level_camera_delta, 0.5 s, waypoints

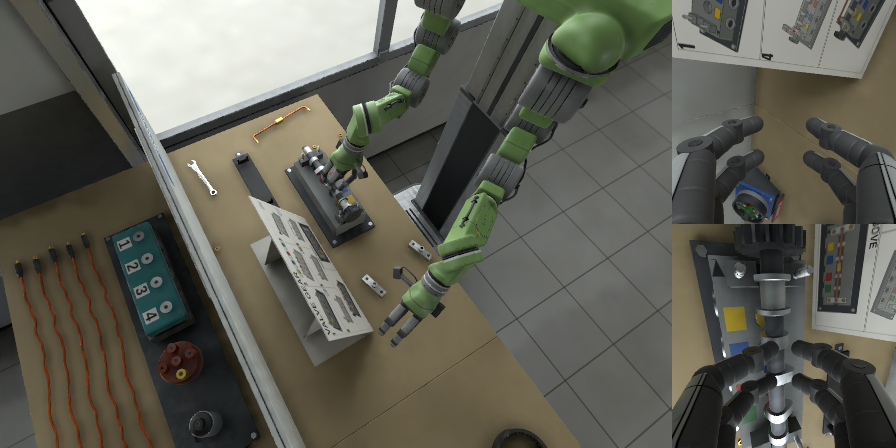R 27 986 647, -30 94 -18, -81 -35 -47, 11, tips 19 -12 145, 18 15 146, -18 15 147, -18 -15 146. L 167 919 191, -46 75 -48, 56 67 50, 40, tips 18 28 147, 18 -28 147, -18 -27 147, -18 28 146. Base. Camera 1119, 3 89 46, 100 -3 0

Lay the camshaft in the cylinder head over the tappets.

R486499505517499467535t500481501i500515500m500515500r500484500 L499501499500500500501t500500500i500500500m500500500r500500500 B500500500
